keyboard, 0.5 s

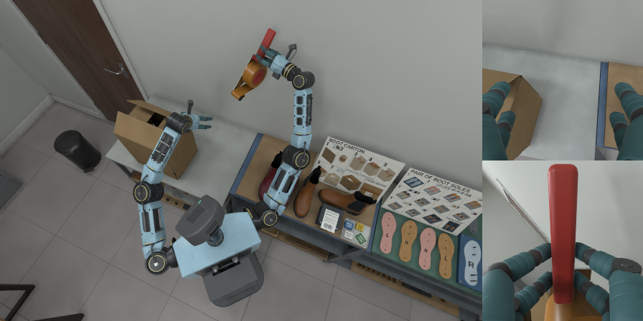R 85 731 866, -67 4 74, 61 59 53, 15, tips 19 -15 129, 19 16 131, -19 16 131, -19 -15 130. L -211 973 702, 16 77 62, 97 0 -25, 110, tips 18 63 131, 19 -63 131, -19 -63 131, -19 63 131. Base. Camera 1482, 0 89 45, 100 0 0

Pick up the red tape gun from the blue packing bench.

R> s2 x15 L> r1 x1
